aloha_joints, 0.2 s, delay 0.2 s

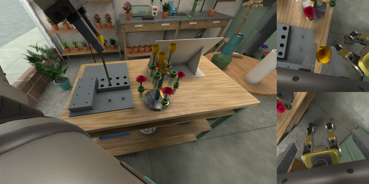R joints 144 30 -104 101 -42 97 -112, 327 -96 422, 0 0 -100, 0 -100 0, 110. L joints 102 81 -51 129 -56 102 8, 285 257 378, 26 -31 -92, -78 -63 -1, 23. Torso joints 474. Base. Head 30 48. Camera 108 40 485, 58 33 -74, 50 -87 0
[1.779, 1.411, -0.897, 2.248, -0.977, 1.781, 0.142, 0.21, 2.520, 0.527, -1.807, 1.766, -0.730, 1.690, -1.950, 1.00, 0.474, 0.000, 0.000, 0.000, 0.523, 0.838]

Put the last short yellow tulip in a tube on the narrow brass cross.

[1.947, 1.001, -1.026, 2.073, -1.055, 1.786, 0.378, 0.20, 2.521, 0.527, -1.807, 1.763, -0.729, 1.693, -1.952, 1.00, 0.473, 0.000, 0.000, 0.000, 0.522, 0.838]
